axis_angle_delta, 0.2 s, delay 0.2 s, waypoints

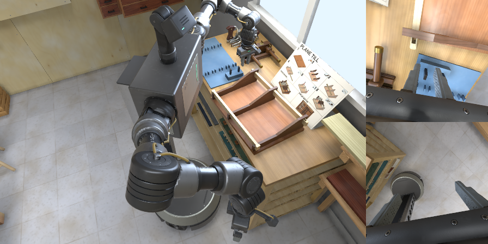R 419 -437 341, 0 0 -100, 0 -100 0, 110. L 292 584 145, 1 0 -100, -75 -67 0, 28. Base. Camera 393 -713 1216, -25 56 -79, 95 30 -9

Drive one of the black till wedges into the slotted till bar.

right position: 0.0 -0.1 0.0
left position: -4.1 3.6 -1.2; rotation: -0.04 0.01 -1.00 4.1
base: 0.0 0.0 0.0
